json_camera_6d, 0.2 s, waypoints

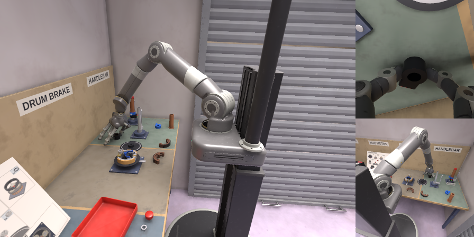R -418 114 1293, -28 80 53, -61 28 -74, 34, tips 0 -30 175, 30 106 171, 0 27 178, -30 106 171. Base. Camera 636, 4 -93 -38
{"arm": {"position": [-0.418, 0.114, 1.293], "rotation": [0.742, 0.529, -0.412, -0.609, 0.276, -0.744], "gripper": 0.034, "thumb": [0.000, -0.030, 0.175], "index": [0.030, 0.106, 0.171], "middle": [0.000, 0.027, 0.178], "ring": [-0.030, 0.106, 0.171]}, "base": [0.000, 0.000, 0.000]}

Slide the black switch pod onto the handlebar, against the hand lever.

{"arm": {"position": [-0.415, 0.106, 1.290], "rotation": [0.742, 0.529, -0.411, -0.609, 0.276, -0.744], "gripper": 0.019, "thumb": [0.000, -0.021, 0.173], "index": [0.030, 0.099, 0.174], "middle": [0.000, 0.013, 0.173], "ring": [-0.030, 0.099, 0.174]}, "base": [0.000, 0.000, 0.000]}
